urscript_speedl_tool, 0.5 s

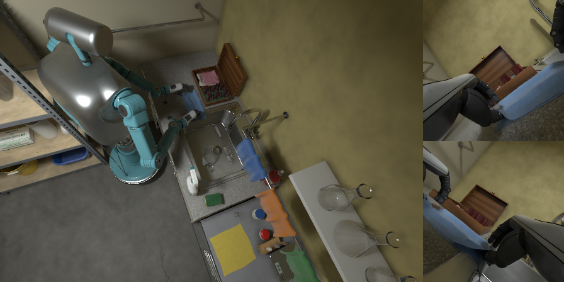R 78 1249 738, 43 76 49, 64 -64 43, 20, tips 15 30 124, 21 65 126, 4 66 126. L -2 1249 920, 61 76 22, -66 64 -38, 20, tips 15 -30 124, 21 -65 125, 4 -65 125. Base. Camera 1278, 14 91 40, 99 -15 0

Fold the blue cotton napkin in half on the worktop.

speedl(in_tool([0.006, -0.002, -0.009, 0.00, 0.00, 0.00]), a=5) # right
rq_move(190) # right
set_thumb([0.000, 0.000, 0.000]) # right
set_index([0.000, 0.000, 0.000]) # right
set_middle([0.000, 0.000, 0.000]) # right
speedl(in_tool([-0.001, 0.001, -0.011, 0.00, 0.00, 0.00]), a=5) # left
rq_move(191) # left
set_thumb([0.000, -0.002, -0.001]) # left
set_index([0.000, 0.002, 0.000]) # left
set_middle([0.000, 0.000, 0.000]) # left
set_base([0.000, 0.000, 0.000])
